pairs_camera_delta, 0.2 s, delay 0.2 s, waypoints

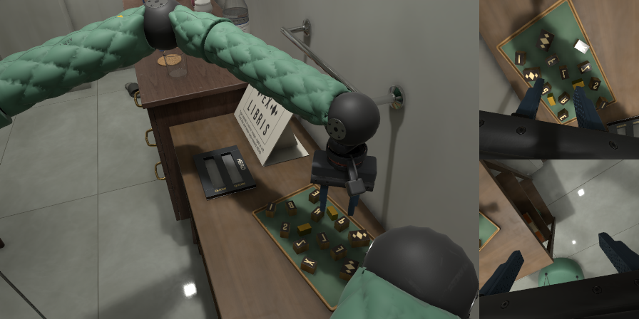R 162 260 444, 7 77 63, 0 64 -77, 110. L 195 94 741, 5 77 64, -96 -12 23, 43. Camera 711, -7 -77 -64

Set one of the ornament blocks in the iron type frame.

R: position x=+0 y=+0 z=-1 rotation rx=+0.0 ry=+0.0 rz=-0.1 | L: position x=+42 y=+83 z=+5 rotation rx=+0.8 ry=+7.9 rz=+5.2
